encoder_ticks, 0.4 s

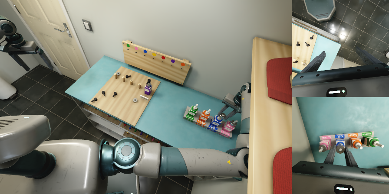R joints 85 104 -77 78 -91 98 -160, 289 -840 160, 0 0 -100, 72 69 0, 35. L joints 118 41 -102 86 -70 98 -136, 640 288 307, 0 0 -100, 0 100 0, 128. Torso joints 705. Base. Camera -26 -279 894, 56 -9 -82, -11 -99 4
3010,3229,1175,2934,1018,3163,230,35,3385,2520,884,3031,1251,3157,502,128,705,0,0,2048

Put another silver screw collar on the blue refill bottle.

2996,3190,1170,2861,1033,3194,199,29,3385,2519,884,3030,1251,3157,501,128,705,0,0,2048
